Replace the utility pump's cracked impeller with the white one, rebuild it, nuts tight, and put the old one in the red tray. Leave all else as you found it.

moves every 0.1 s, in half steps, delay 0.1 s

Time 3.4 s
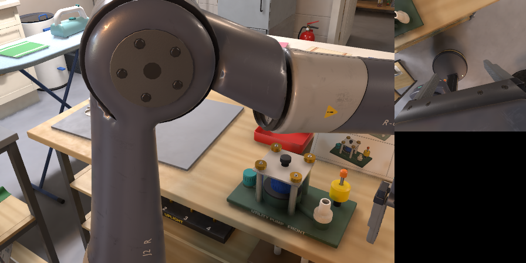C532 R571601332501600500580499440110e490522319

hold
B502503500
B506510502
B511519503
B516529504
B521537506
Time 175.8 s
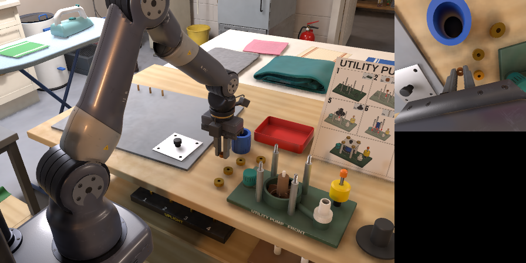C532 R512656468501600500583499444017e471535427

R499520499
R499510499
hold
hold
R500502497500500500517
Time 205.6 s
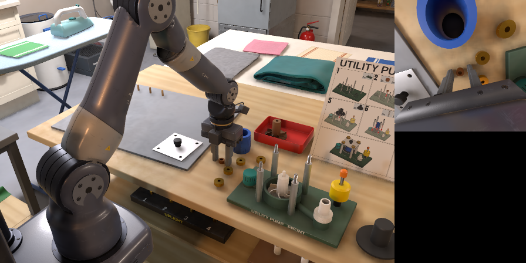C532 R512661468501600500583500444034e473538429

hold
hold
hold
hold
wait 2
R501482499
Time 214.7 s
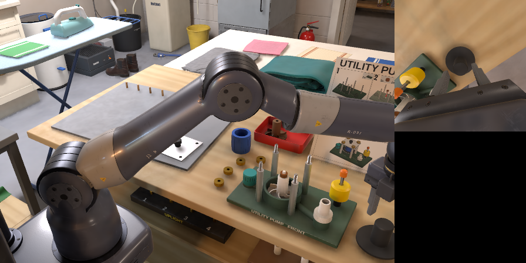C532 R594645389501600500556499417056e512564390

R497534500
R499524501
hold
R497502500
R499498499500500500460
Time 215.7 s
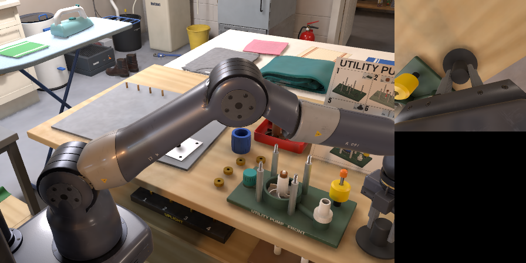C532 R594652389500600500556499417037e514566390

R497498500500500500490
hold
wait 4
R500484500
R497464503500498500500
R488436508500494500500
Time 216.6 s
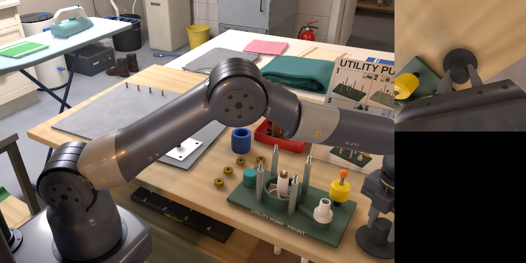C532 R594651389500600500556499417037e514566390

R477416517501488499500
R464402527500486500500
R455402534500486500500
R448406539500484500500
R442416542500484500500
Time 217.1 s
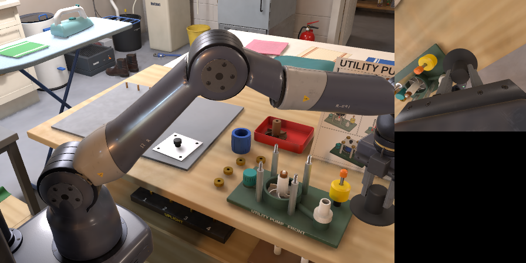C532 R587629395501600500564499423037e504553392

R436438549500486500500
R426456557500486500500
R418472563500486503500
R412478566500484503500
R412482566500484500500
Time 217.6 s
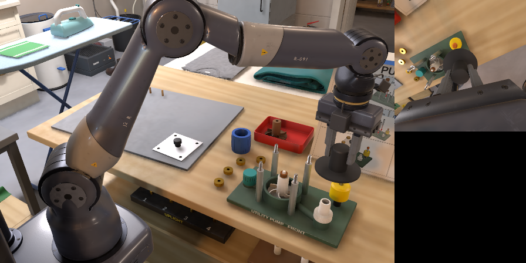C532 R569614409501600500574499433037e487537398

R414486564500486500500
R430500552501488501500
R448516539501490501500
R471538522500494500500
R489552509500496500500
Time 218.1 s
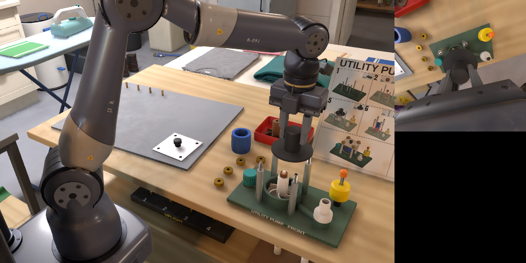C532 R549613424501600500582499442037e472528402

R496550502
R499538499
R499520499
hold
hold
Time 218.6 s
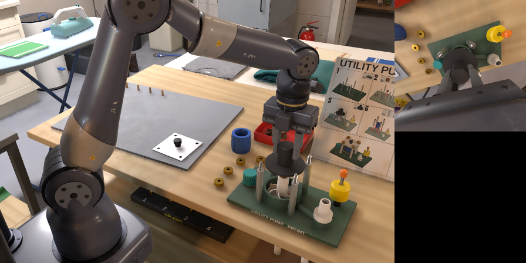C532 R547625425501600500583499444037e474530403

R500498500
hold
hold
hold
R501500499
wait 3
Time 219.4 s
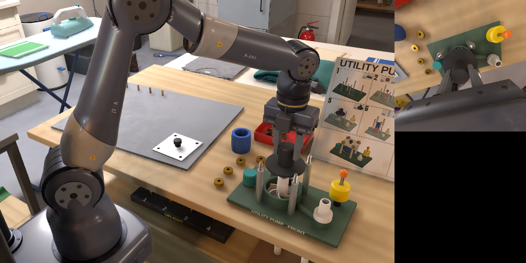C532 R548625425501600500583499444037e475530403

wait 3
R499506499
R497512497
R497518497
R497520500
R497528500
R499532499
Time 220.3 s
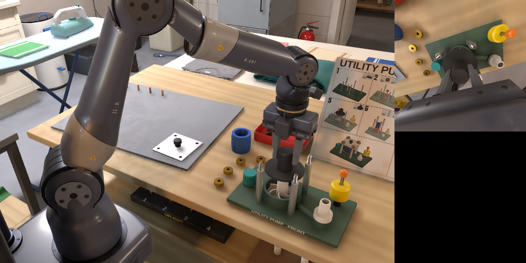C532 R547629425501600500583499444037e476531403

R499538499
R499540499
R500534500
R500526500
R497520500
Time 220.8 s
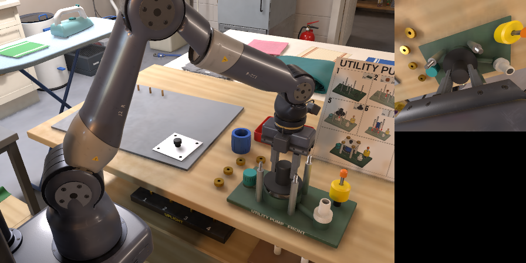C532 R547639425501600500583499444037e480533405

R497516500
R499508499
hold
hold
R499504499500500500519
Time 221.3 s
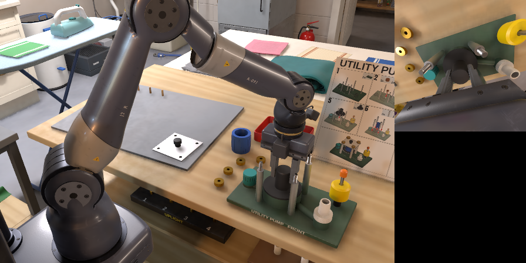C532 R547642425501600500583499444037e482534405

hold
hold
hold
R500482500
R500454500
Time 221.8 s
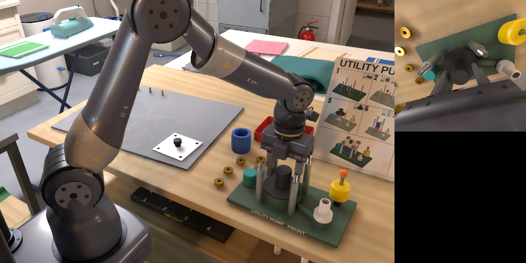C532 R547642425501600500583499444056e482534405

R500428500
R499414499
R496422507
R491444524
R482470552500500500520
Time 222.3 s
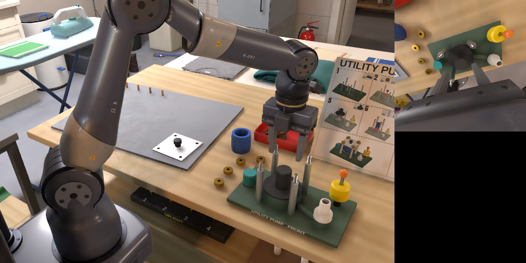C532 R547623426501600500583499444056e474530403

R472492580
R466506602
R462514612
R462518615
R462520615
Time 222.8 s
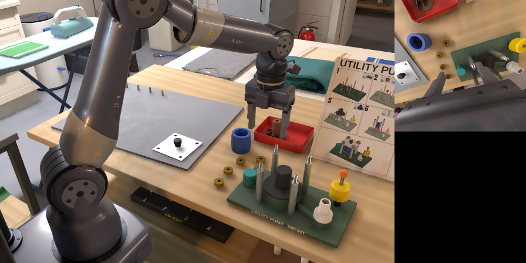C532 R539623451501600499583499444076e471530411

R461524613
R462526612
R466534599
R473542576
R484544547
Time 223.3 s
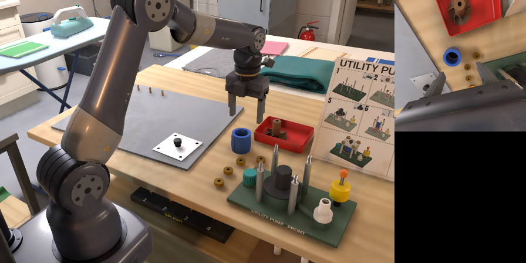C532 R529631480501600499583499444076e473536426

R491544522
R497532503
R499514499
hold
hold
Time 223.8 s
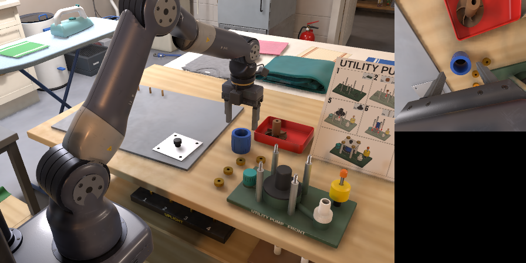C532 R527639485501600500583499444076e475540432

hold
hold
R500498497
hold
R500498497
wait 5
R499520499
R500542497
R500554497
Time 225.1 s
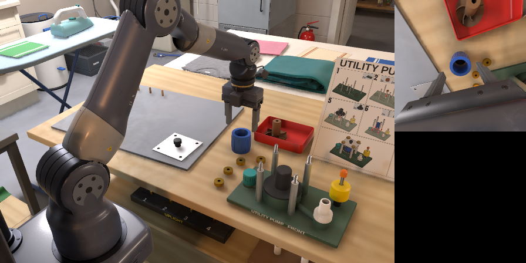C532 R527642485501600500583499444076e475540432

R500548497
R499536499
R499526499
R499514499
hold
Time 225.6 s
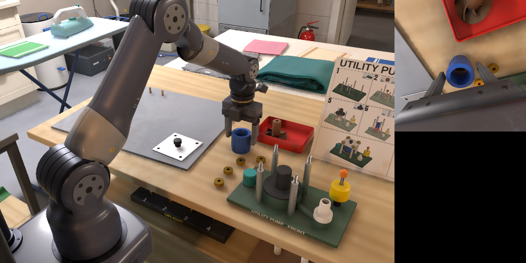C532 R527653485501600500583499444076e479545436

hold
R499498499500500500460
R499498499500500500460
R501498499500500500460
R501498499500500500460
R499498499500500500460
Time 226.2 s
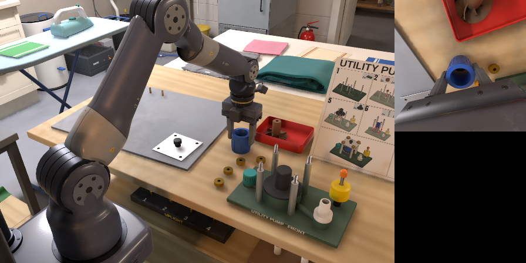C532 R527653485501600500583499444058e479545436

R499498499500500500490
R499498499500500500490
R499498499500500500490
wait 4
R500480497
R501460493
R509432476
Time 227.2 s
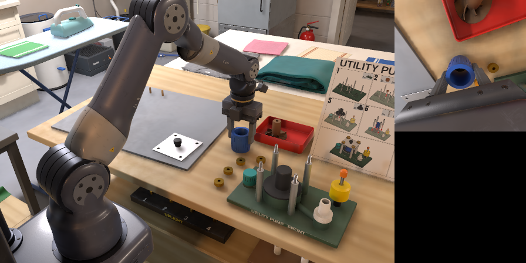C532 R527651484500600500583499444058e479545435

R516410453
R523404431
R525408420
R529412412
R530416411
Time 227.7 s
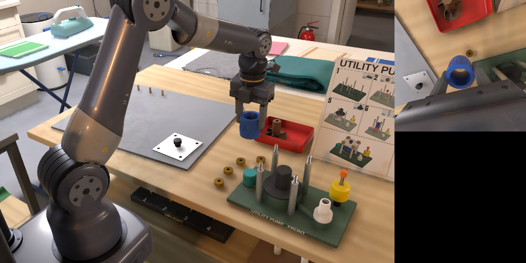C532 R533628469501600500583500444058e473535423

R533426402
R534440395
R535460388
R536474387
R534488395
